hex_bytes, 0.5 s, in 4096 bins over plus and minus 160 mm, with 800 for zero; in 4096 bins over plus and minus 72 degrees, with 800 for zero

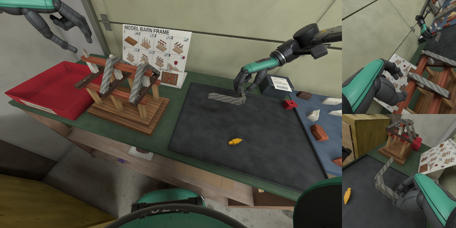R 300 306 367, -11 96 -25, -96 -4 27, 8, tips 16 36 125, 21 61 127, 4 59 126, -10 40 66, -21 39 59. L -267 134 372, 31 92 24, -80 38 -45, 37, tips 15 -21 124, 24 -73 125, 6 -73 125, -10 -40 67, -22 -39 59. Base. Camera 447, 1 78 62, 100 -1 0

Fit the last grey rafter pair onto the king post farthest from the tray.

93FA4463871B961ADAFFF800800800800800800800800800800800800800800800AEC32F9948617B48B79C2800800800800800800800800800800800800800800800800800800
